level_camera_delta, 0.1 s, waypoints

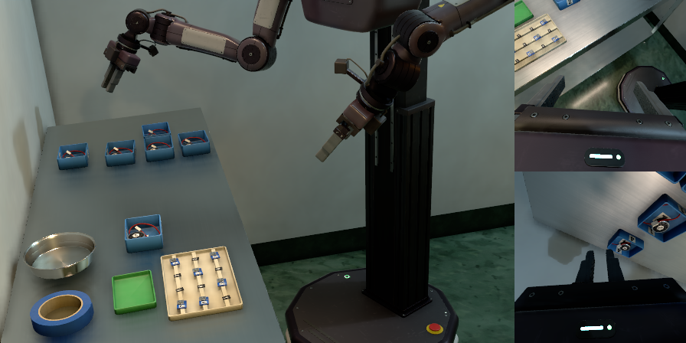R -475 616 1988, -53 84 -13, 59 25 -76, 18. L 118 566 1339, -54 79 30, 48 -1 88, 110. Base. Camera 792, -3 42 91, 100 7 0

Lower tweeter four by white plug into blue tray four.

R551501566520468508500 L499500500 B500500500
